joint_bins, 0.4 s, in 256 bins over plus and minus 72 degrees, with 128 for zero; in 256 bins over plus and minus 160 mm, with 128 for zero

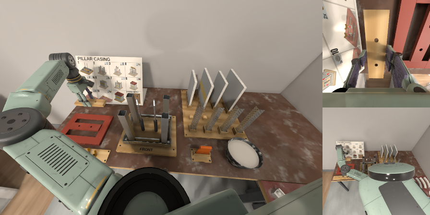R joints -53 102 94 59 78 92 105, 831 253 67, 1 0 -100, -93 36 -1, 47. Torso joints 611. Base. Head -17 47. Camera 232 -24 529, 65 -20 -73, -30 -95 0

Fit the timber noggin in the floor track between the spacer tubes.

116 139 120 155 119 133 111 73 128 128 128 128 128 128
